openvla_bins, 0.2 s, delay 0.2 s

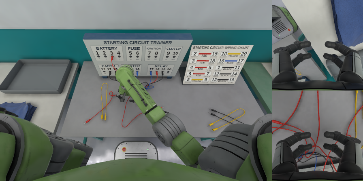R -56 53 748, -1 52 85, -97 -20 11, 30, tips 18 -23 131, 18 23 131, -18 23 131, -18 -23 130. L -641 171 604, 4 44 90, -89 -39 23, 33, tips 19 25 131, 18 -24 131, -18 -24 131, -18 24 131. Base. Head 0 60. Camera 1586, 0 -50 -87

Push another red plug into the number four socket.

125 129 134 128 128 128 61 128 128 128 128 128 128 128 128 128 128 128 128 128 128 128 128 128 128 66 128 128 128 128 128 128 128 128 128 128 128 128 128 128 128 128 128
